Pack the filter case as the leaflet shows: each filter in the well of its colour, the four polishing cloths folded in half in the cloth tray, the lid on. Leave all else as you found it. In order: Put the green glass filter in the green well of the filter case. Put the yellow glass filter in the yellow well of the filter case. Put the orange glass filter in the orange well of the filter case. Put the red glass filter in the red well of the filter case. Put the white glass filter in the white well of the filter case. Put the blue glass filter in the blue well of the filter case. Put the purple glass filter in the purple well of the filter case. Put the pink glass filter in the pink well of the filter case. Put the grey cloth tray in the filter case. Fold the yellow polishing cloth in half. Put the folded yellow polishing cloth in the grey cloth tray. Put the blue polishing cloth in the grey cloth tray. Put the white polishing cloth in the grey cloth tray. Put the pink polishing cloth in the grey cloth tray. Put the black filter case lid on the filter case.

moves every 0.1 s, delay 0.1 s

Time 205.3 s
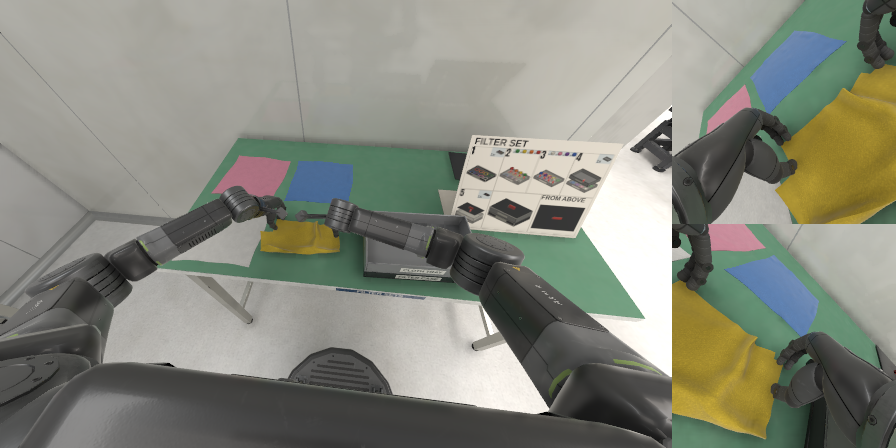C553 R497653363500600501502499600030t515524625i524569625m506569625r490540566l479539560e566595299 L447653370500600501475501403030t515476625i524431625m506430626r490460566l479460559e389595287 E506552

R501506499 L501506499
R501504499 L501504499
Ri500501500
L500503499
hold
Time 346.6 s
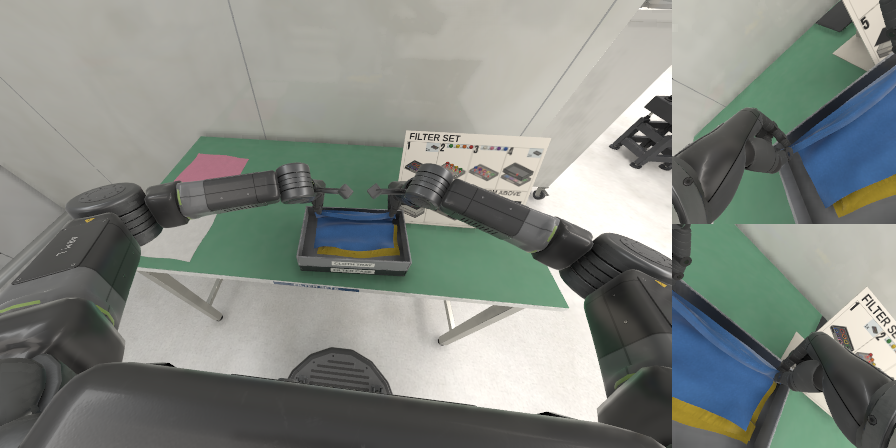C553 R538626358500600500496500600000t516542625i517556627m506545563r490543556l478542551e604580288 L484627361501600500486500401000t517456623i517442624m506455563r490457556l478458551e404575311 E506552

R500511478 L499511478
R499510477 L499509478
R499510477500500500500 L499509478
R499510477 L499509478
R499510479 L499509480
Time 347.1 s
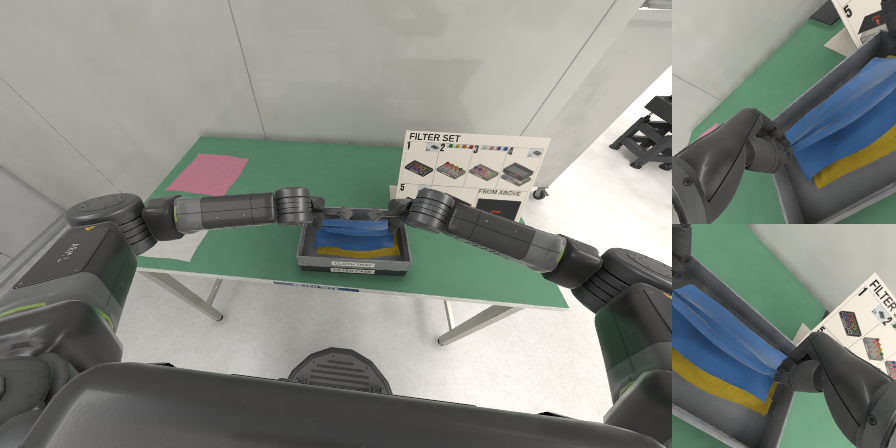C553 R537632348500600500496500600000t516542625i517556627m506545563r490543556l478542551e607583283 L483632350501600500486500401000t517456623i517442624m506455563r490457556l478458551e402578308 E506552

R500509482 L499509483
R500510489 L499510490
R500510497 L499510497
R500510502 L499510502
R500508503 L500508503
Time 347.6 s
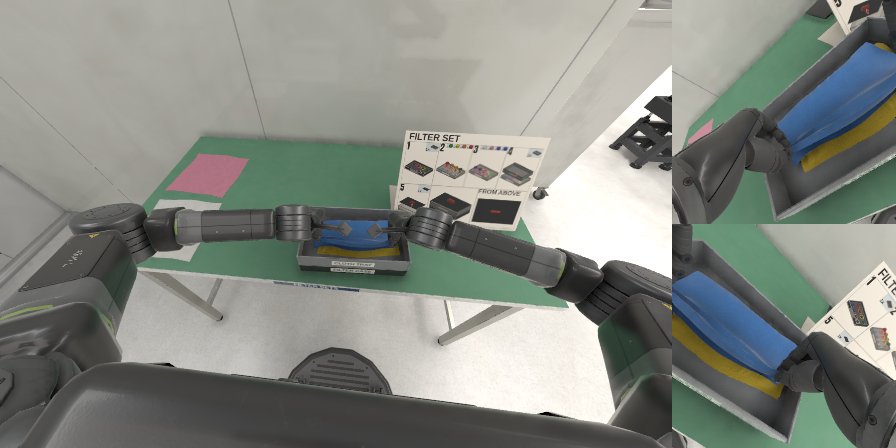C553 R537638341500600500496500600000t516542625i517556627m506545563r490543556l478542551e609586279 L483638344501600500486500401000t517456623i517442624m506455563r490457556l478458551e401582307 E506552

R500505501 L500505502
hold
hold
hold
hold
hold
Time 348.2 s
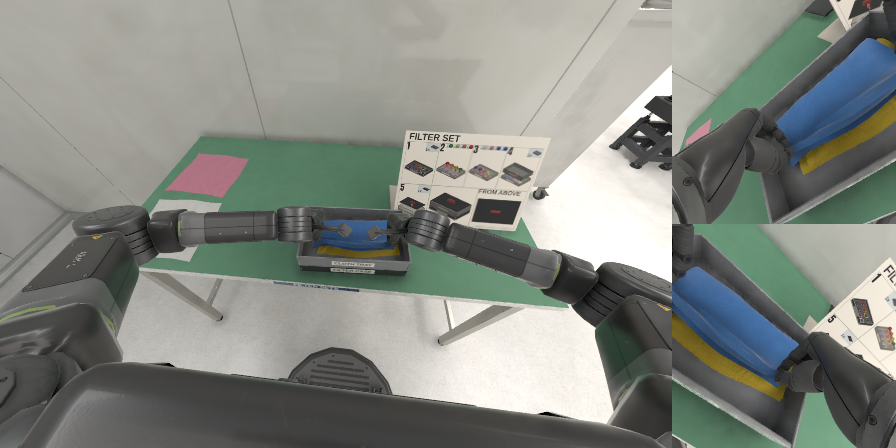C553 R537640342500600500496500600000t516542625i517556627m506545563r490543556l478542551e608587279 L483640345501600500486500401000t517456623i517442624m506455563r490457556l478458551e401583306 E506552

hold
L499499500
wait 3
Rt502521491i504476490m500500501r500500501 L499499498t500487494i501514494m500500501r500500501l500500501
R500499498t501504497i501492496m500499505r500499502l500499501 L499499497t499501499i499503498m500501505r500500503
R500499497t500485499i499514500m500499509r500499505l501499504 Lt498518502i498490501m500503507r500502507l501501504
R500500496t500479499i499520499m500498506r500498505l501498505 L499500497t499523502i499485502m500501509r500502508l501502505e500497501
Rt500478499i499519499m500500502 L500500497t500520502i499486502
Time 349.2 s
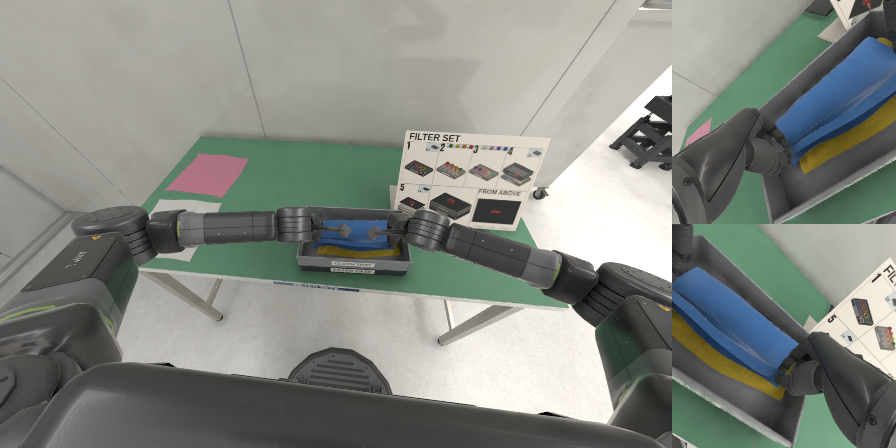C553 R537640341500600500496500600000t515539624i516557626m506544568r490542558l478541553e608587279 L483640345500600500486500401000t516461623i516441624m506457567r490458559l478459553e401583306 E506552

R499500497t500489500i500508499m500500502r500500502 L500499497t500510500r500501503
R499500497t500497500i500501500m500500504r500500502l500500502 L500499497t500503500m500499502l500500502
R499499496 L500499496r500500501
R500499497r500500502l500500502 L500499496m500500501l500500502
R500499497r500500502 L500500497
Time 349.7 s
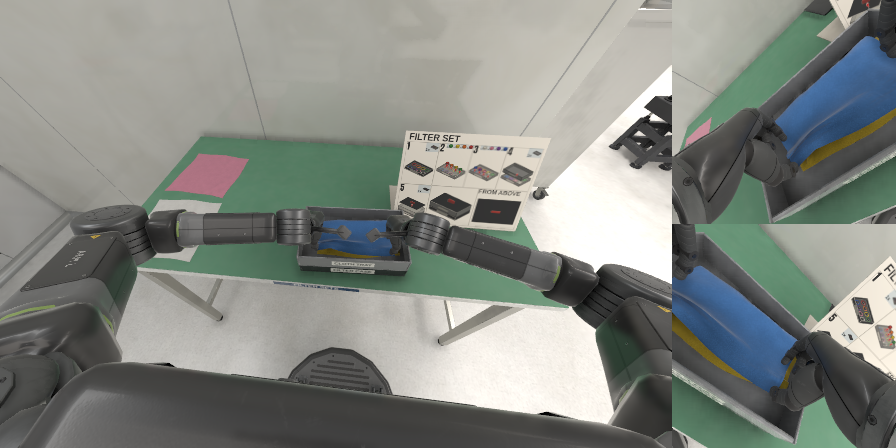C553 R537640340500600500496500600024t515520624i515574626m506543574r490541563l478540557e608588278 L483640344500600500486500401024t515480625i515427626m506456574r490460565l478460558e401582306 E506552

R500500497l500500501 L500500497
Rr500499501 L500500497l501501501
R499499497r500499501l501500501 L500499497
R499498497 L499499497
R499496497 L499496498
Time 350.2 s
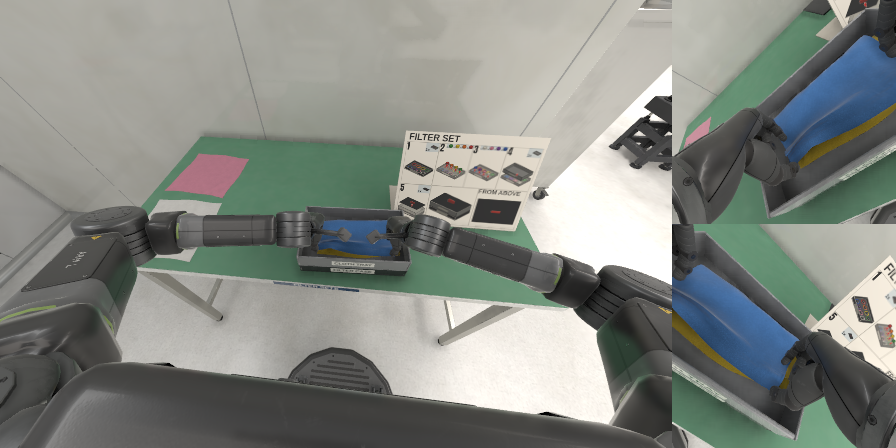C553 R537640339500600500496500600023t515520624i515574626m506543574r490540566l478540559e609588278 L483641343501600500486500401023t515480625i515426626m506457574r490459566l479461560e401583306 E506552

R500493498l500499500 L499493499
R500488499e502493503 L500487500
R500483500e502490505 L500483500
R500479501 L500479500
R500476502 L500476501
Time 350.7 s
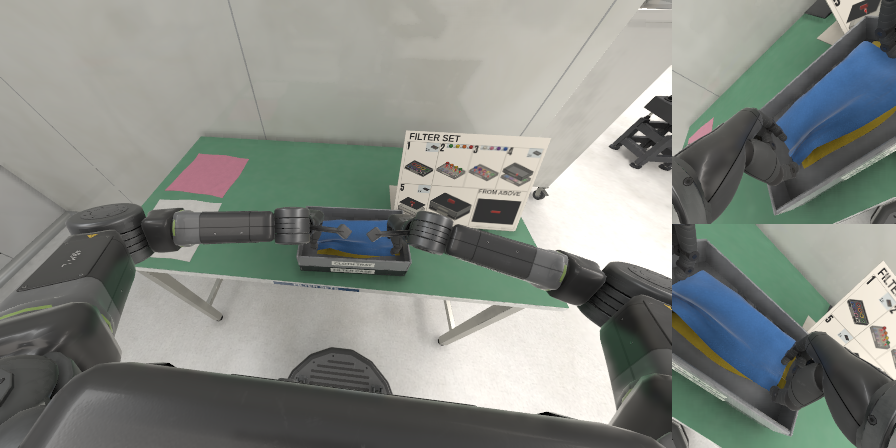C553 R537636339500600500496500600023t515520624i515574626m506543574r490540566l479539559e609586279 L483637343501600500486500401023t515480625i515426626m506457574r490459566l479461560e400581306 E506552

R500474502 L500474502
R501474502 L500474502
R500479501 L500479502
R500484501 L500484501e500490504
R499491500 L500491500
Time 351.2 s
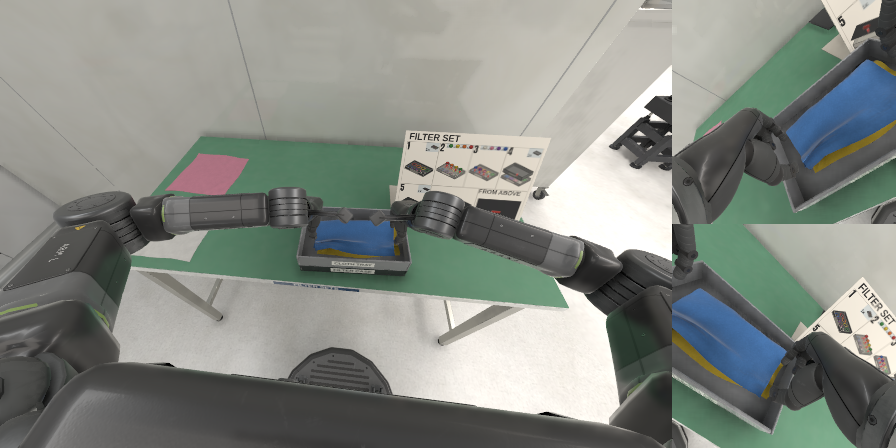C553 R537625340500600500496500600023t515520624i515574626m506543574r490540566l479539559e610581281 L483625344501600500486500401023t515480625i515426626m506457574r490459566l479461560e400576308 E506552

L500496499
R500499499
hold
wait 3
B500503500
B500509500
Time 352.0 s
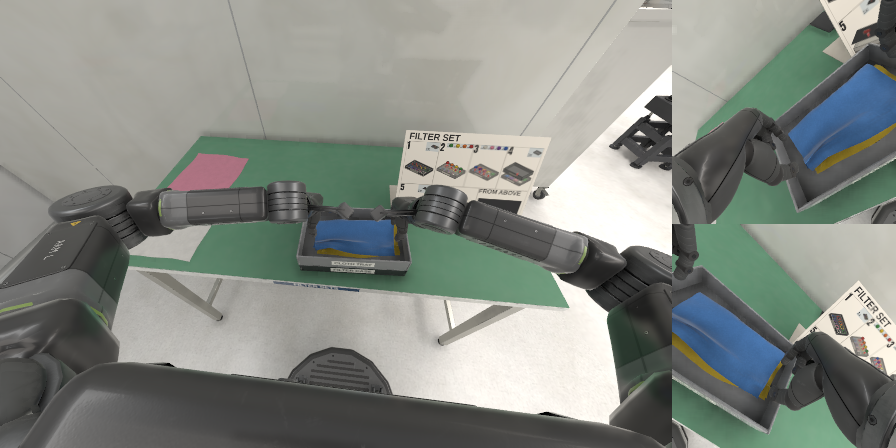C553 R537623341500600500496500600023t515520624i515574626m506543574r490540566l479539559e610580282 L483623344501600500486500401023t515480625i515426626m506457574r490459566l479461560e400574309 E506552

B500516500
B500523500
B500530500
B500536501
B500542501
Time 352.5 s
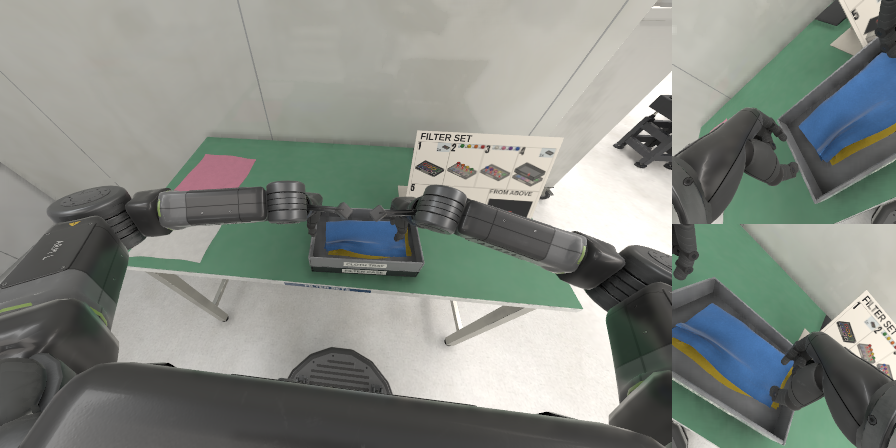C553 R536623341500600500496500600023t515520624i515574626m506543574r490540566l479539559e611580282 L482623344500600500486500401023t515480625i515426626m506457574r490459566l479461560e401574308 E506552

B500547501
B500552500
B500556500
B500560500
B499564501
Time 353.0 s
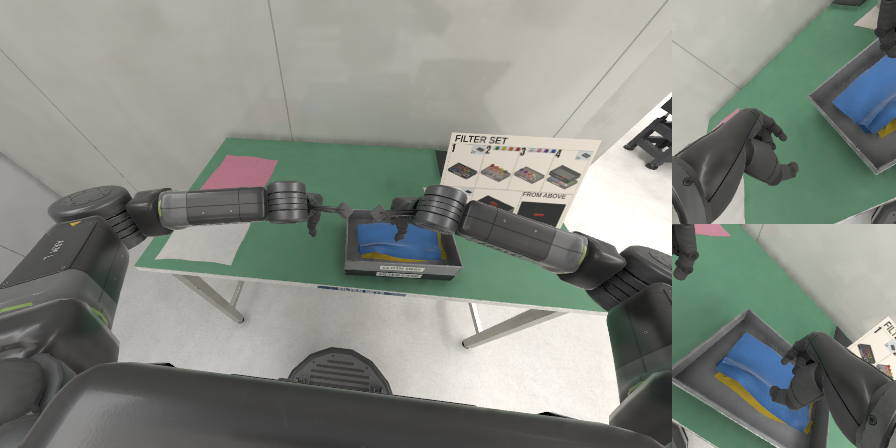C553 R537623341500600500496500600023t515520624i515574626m506543574r490540566l479539559e612580282 L482623344500600500486500401023t515480625i515426626m506457574r490459566l479461560e402574308 E506552

B499567501
B500569501
B500570500
B500571501
B500571500
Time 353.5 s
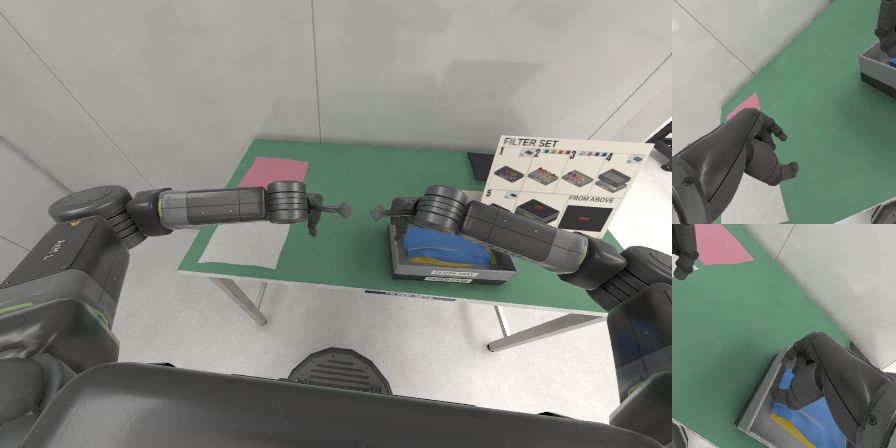C553 R537623341500600500496500600023t515520624i515574626m506543574r490540566l479539559e614580281 L483623344500600500486500401023t515480625i515426626m506457574r490459566l479461560e404574308 E506552

B500571501
B500569501
B500568501
B500565500
B499563500
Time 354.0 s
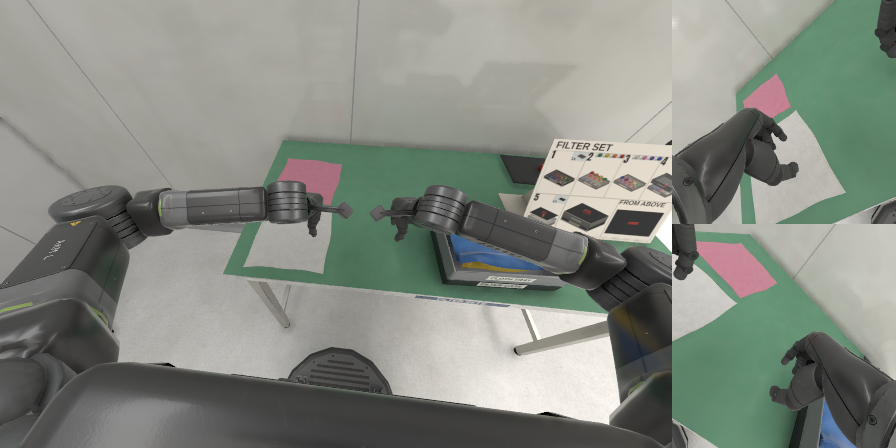C553 R537623340500600500496500600023t515520624i515574626m506543574r490540566l479539559e614580281 L483623344501600500486500401023t515480625i515426626m506457574r490459566l479461560e404574308 E506552

B499558501
B500553501
B500549501
B500544500
B500539500
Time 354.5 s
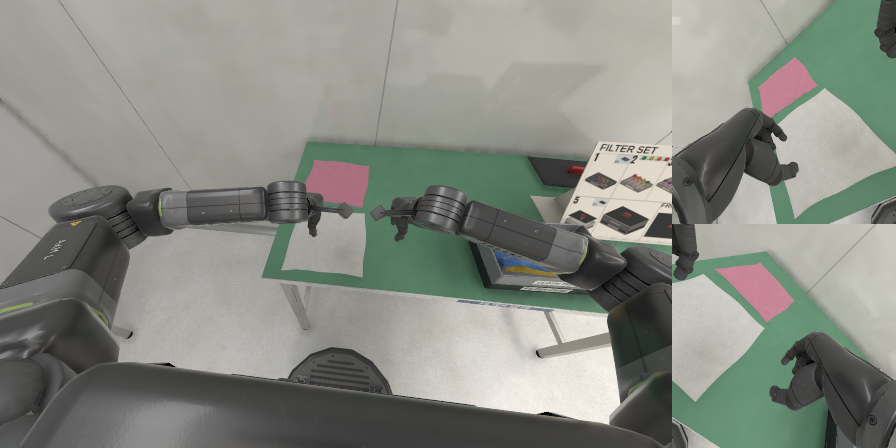C553 R537623341500600500496500600023t515520624i515574626m506543574r490540566l479539559e613580281 L483623344501600500486500401023t515480625i515426626m506457574r490459566l479461560e403574309 E506552

B500533500
B500527500
B500520500
B500513500
hold
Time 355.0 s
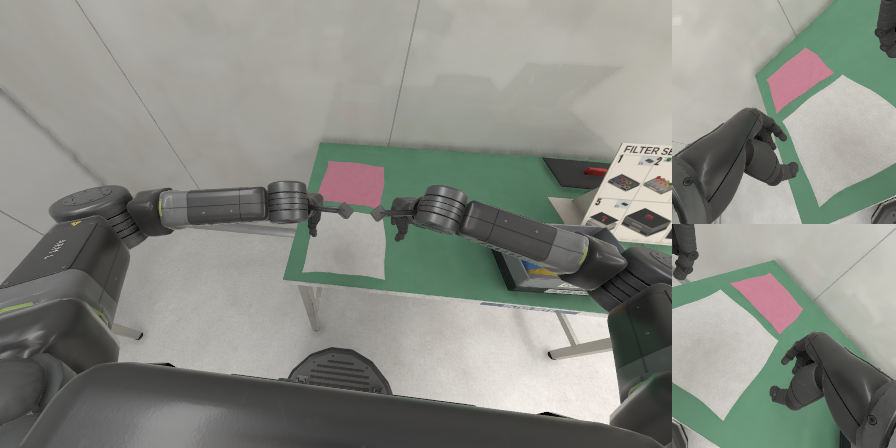C553 R538623340500600500496500600023t515520624i515574626m506543574r490540566l479539559e612580281 L483623344501600500486500401023t515480625i515426626m506457574r490459566l479461560e402574309 E506552

R502499499
hold
hold
hold
hold
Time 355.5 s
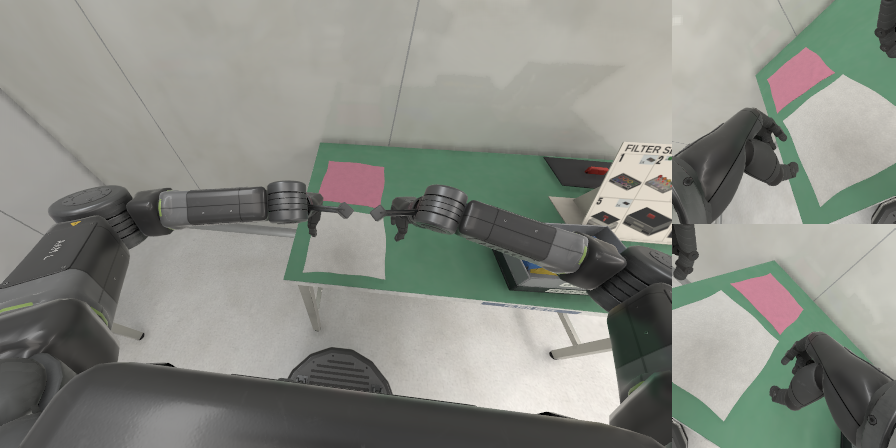C553 R537623341500600500496500600023t515520624i515574626m506543574r490540566l479539559e609580282 L483623344500600500486500401023t515480625i515426626m506457574r490459566l479461560e399574309 E506552

R499501503 L499501503
R499503508 L499503508
R500507516500501500500 L500506517500501500500
R499510522 L500509524
R498513528500501500500 L499512530500501500500
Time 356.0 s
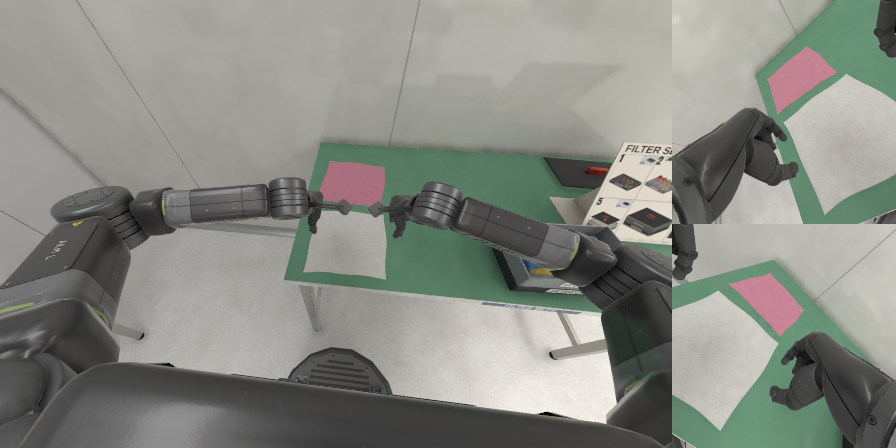C553 R537625345500600500497500600023t515520624i515574626m506543574r490540566l479539559e608581283 L483625349500600500486500401023t515480625i515426626m506457574r490459566l479461560e400575309 E506552

R498514531500501500500 L498514533
R498514532 L498514534500501500500
R498513532501501500500 L498514534e509501505
R498514532501502500500 L498514533501502500500e510500505
R498515531 L499515532
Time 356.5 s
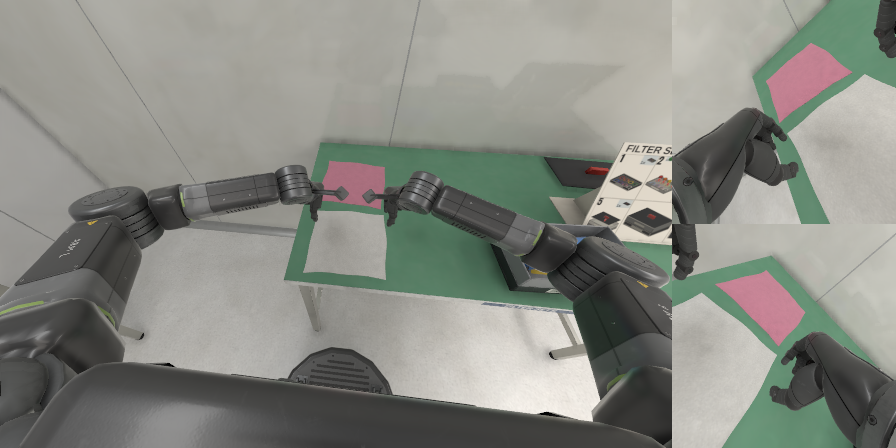C553 R536632361500600499499501600023t515520624i515574626m506543574r490540566l479539559e601583288 L482632366500600499484499401023t515480625i515426626m506457574r490459566l479461560e404576310 E506552

R499517527 L499516529
R499520522500501500500 L499519524
R499522517e486505507 L499521518
R499523512 L500523512500501500500
R500522507 L500523507
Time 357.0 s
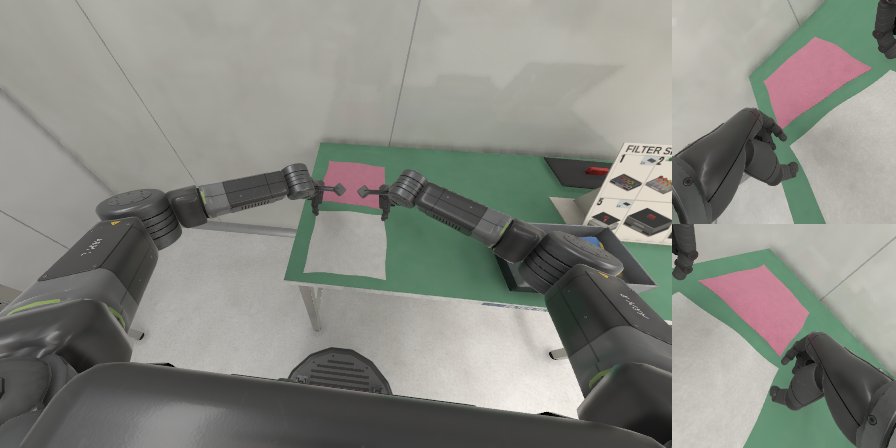C553 R535643373500600499500501600023t515520624i515574626m506543574r490540566l479539559e592586293 L482643378500600499483499402023t515480625i515426626m506457574r490459566l479461560e410579312 E506552

R500521503 L500521504
R500517501 L500517501
R500513500 L500512500
R500508499501500500500 L501509499
R501508499 L500508500
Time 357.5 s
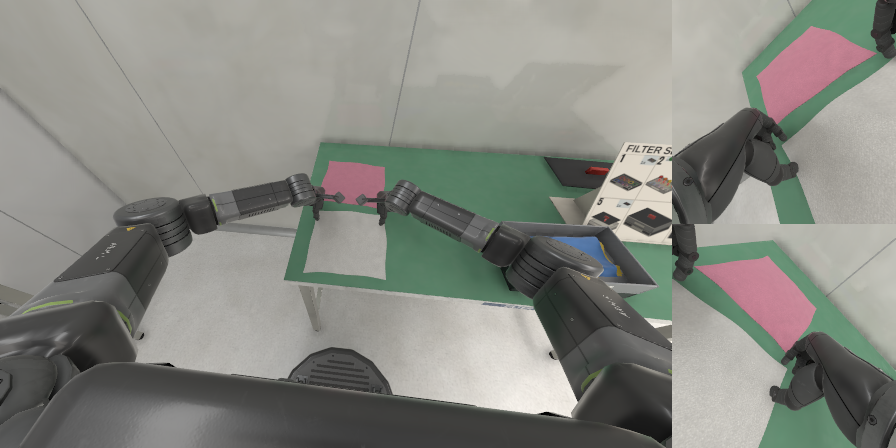C553 R535652375500600499500501600023t515520624i515574626m506543574r490540566l479539559e589590293 L482652380500600499482499402023t515480625i515426626m506457574r490459566l479461560e414584312 E506552

R500508499 L500507499e503501501
R500507499 L500507499
hold
hold
Ri500499500
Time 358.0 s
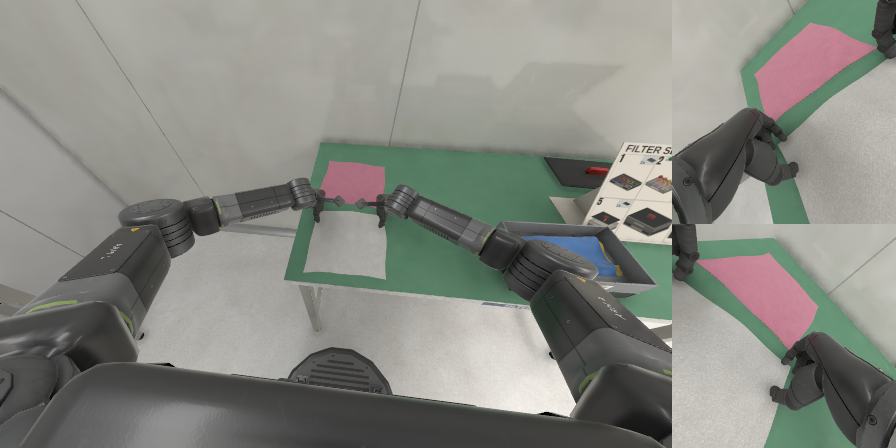C553 R535654375500600500500500600023t515520624i515574626m506543574r490540566l479539559e588591293 L482654381500600500482500402023t515480625i515427626m506457574r490459566l479461560e415585312 E506552

hold
Li500499500
Rt500504500i500495500 Lt500494500i500506500
hold
Rt500505500i500494500 Lt500494500
Rt500505500i500493500 Lt500494500i500508500
Ri500493499 Li500508499
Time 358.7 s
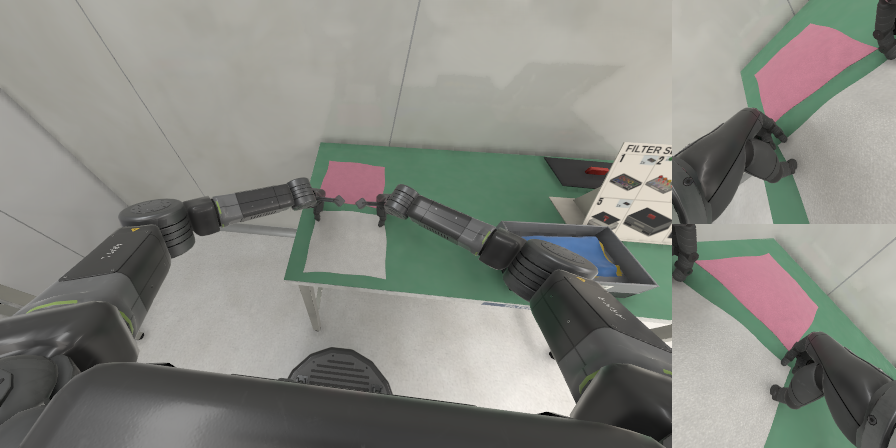C553 R535654376500600500500500600021t515522624i515572626m506543574r490540566l479539559e588591293 L482654381500600500482500402017t515475625i515429626m506457574r490459566l479461560e415585312 E506552

Rt500505500i500491499 Lt500494500i500503499
Rt500505500i501491499 Lt500495500
Lt500494499
Rt500505500i500495500 Lt500493499
R501502500t500506500i500496500
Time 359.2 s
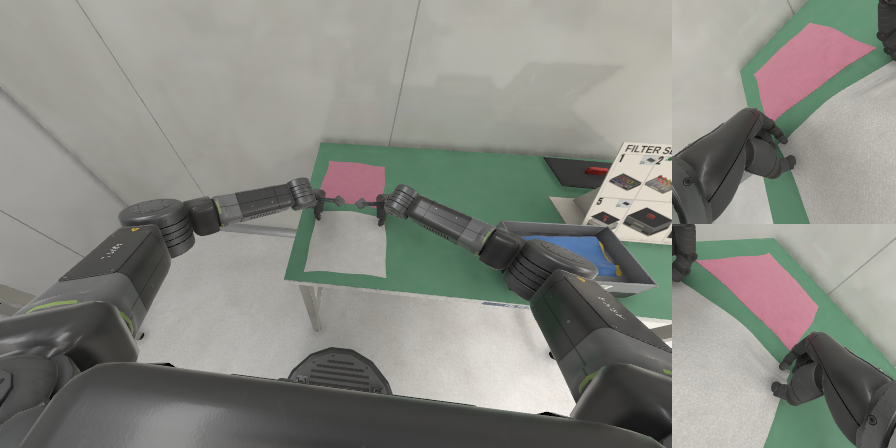C553 R535654375500600500500500600011t515527625i516562625m506543574r490540566l479539559e588591293 L482654381500600499482499402009t515469625i515432625m506457574r490459566l479461560e415585312 E506552

Ri500495500 Lt500494498i501505499
Rt500502499i501494500 L499502500t501486496i502514497m500500497r500500498l500500498
Rt500502499i501494500 Lt502479493i503520494r500500497l501500497
Ri501494500 Lt502482493i503519494m500500497
Ri501493499 Lt501488495m500500497r500500497l501499497
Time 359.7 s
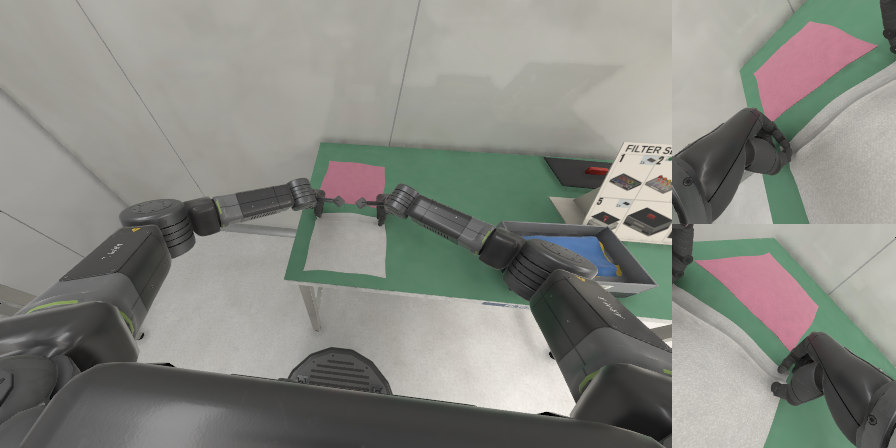C553 R535654376500600500500500600009t515526625i516556626m506543574r490540566l479539559e588591293 L482655381500600499482499402000t516455621i517445623m506456572r490460564l479461557e415585312 E506552

Ri501493498 Lm500500497r500500497
Rt500507498i501494498 Li501512495m500500497l500500498
Rt501515496i502489496m500500498r500500498l500501498 Lt501488495m500500497r500500497l500500498
Rt502522494i503484493m500500497r500500497l501500497 Lm500500497l500500498
Rt502523493i503484492m500500497r500500497l501500497 Lm500500497r500499497l500499498
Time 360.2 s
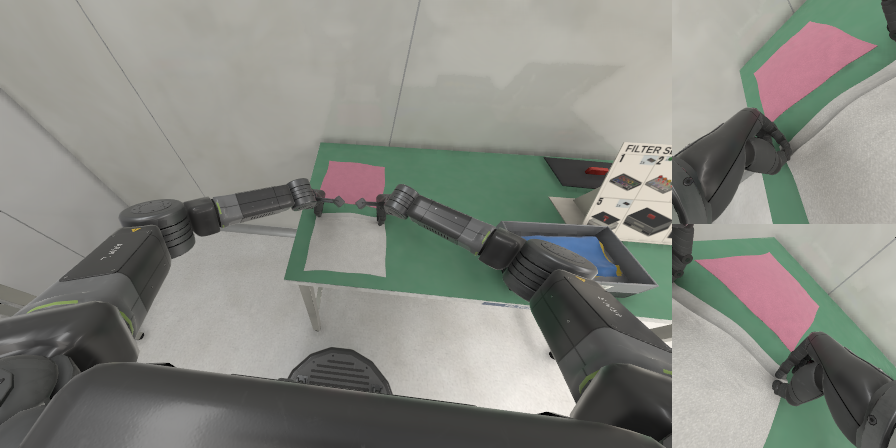C553 R535655375500600499500501600000t515531624i518545624m506543573r490540565l479539558e588591293 L482655381500600499482499402000t516454621i516445623m507456567r490460560l479460554e415585312 E506552

Rm500500497r500500497l501501497 Li502513495m500500497l500499498
Ri503484492m500500497r500500497l501500498 Lr500499498
Rt502522493m500500497r500500497l500500498 Lm500499498r500499499l500499499
Rm500500497r500500497l500500498 Lr500499499
Rt502524492i503482490m500500497l500500498 Lt502487495r500499499
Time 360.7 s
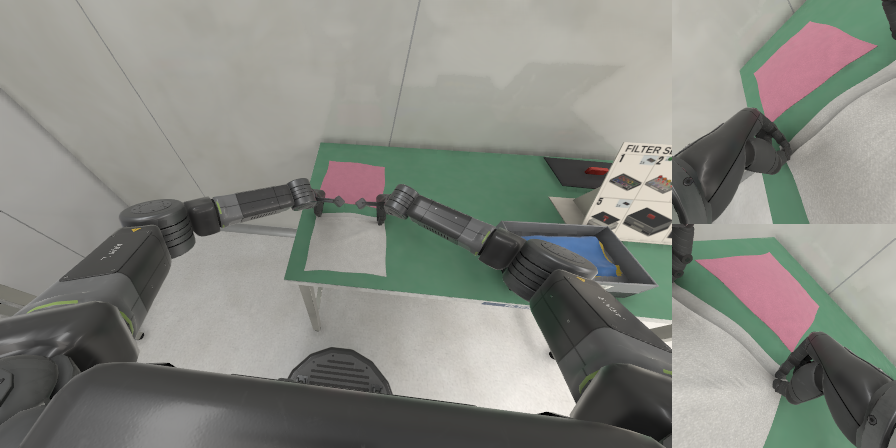C553 R535655375500600499500501600000t515532624i518545624m506543568r491540560l479539554e588591293 L482655381500600499482499402000t515454621i516445623m507456563r490458557l478459551e415585312 E506552

Rt502525492m500500497r499501498l500501498 Lr500499499
Rm500500497
Ri503481490m500501498r500501498 Li503514494
Rm500501498r500501499l500501499
Rm500501499
